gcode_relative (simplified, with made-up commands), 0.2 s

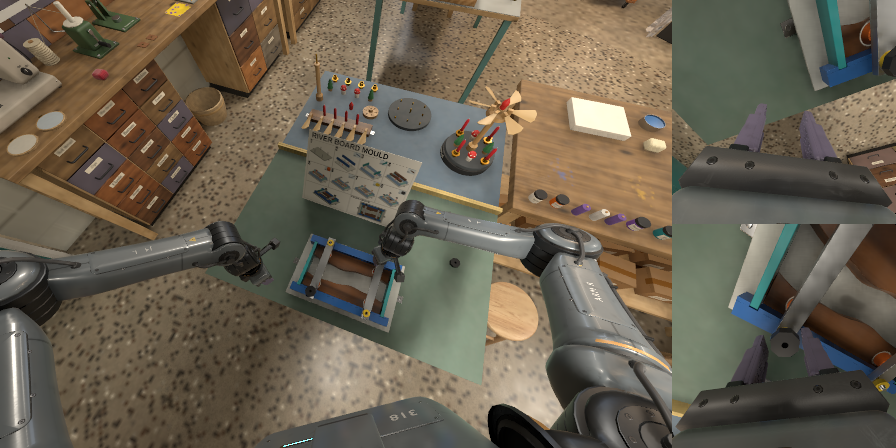R 376 -216 921, 0 0 -100, -15 99 0, 46. L 400 194 952, 0 0 -100, -90 -43 0, 46. Base. Head -12 67. Camera 217 -12 1706, 38 -8 -92, -20 -98 0

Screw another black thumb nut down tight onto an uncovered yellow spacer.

T1 G91 G1 X-0.3 Y-0.1 Z-0.3 A0.0 B0.0 C22.2 S46.5
T2 G91 G1 X0.0 Y0.0 Z0.0 A0.0 B0.0 C22.0 S46.5
